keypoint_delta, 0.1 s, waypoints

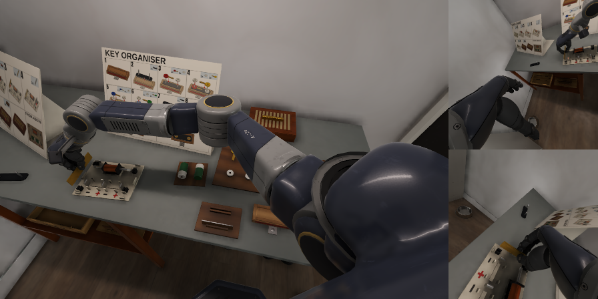R -436 500 357, -6 100 0, -99 -6 11, 0, tips 15 40 124, 23 53 125, 6 53 126, -10 42 56, -22 42 51. L -503 242 -30, 0 100 0, 56 0 -83, 96, tips 15 12 123, 21 -106 124, 4 -106 125, -13 -107 122, -28 -104 102. Base. Head -34 50. Camera 566, 0 76 65, 100 0 0

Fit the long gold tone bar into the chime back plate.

R500500500500500501500500501t501510497i499495498m499495497r500500500l501499501 L501500500 B500500500 E501500
